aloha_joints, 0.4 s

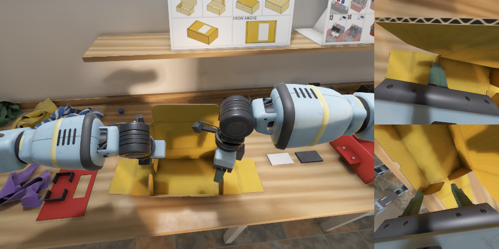R joints 110 31 -101 111 86 -78 6, 428 -99 118, 0 3 -100, 96 -27 0, 69. L joints 96 34 -94 113 48 -80 84, 495 118 83, 43 -1 -90, -1 -100 1, 0. Torso joints 454. Base. Head 0 46. Camera 164 0 571, 70 0 -71, 0 -100 0
[1.671, 0.598, -1.640, 1.976, 0.846, -1.391, 1.463, 0.00, 1.927, 0.539, -1.764, 1.932, 1.498, -1.358, 0.099, 0.63, 0.454, 0.000, 0.000, 0.000, -0.001, 0.795]

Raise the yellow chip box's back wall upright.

[1.659, 0.591, -1.650, 1.950, 0.836, -1.374, 1.456, 0.00, 1.919, 0.558, -1.786, 1.942, 1.475, -1.368, -0.207, 0.63, 0.453, 0.000, 0.000, 0.000, -0.002, 0.795]
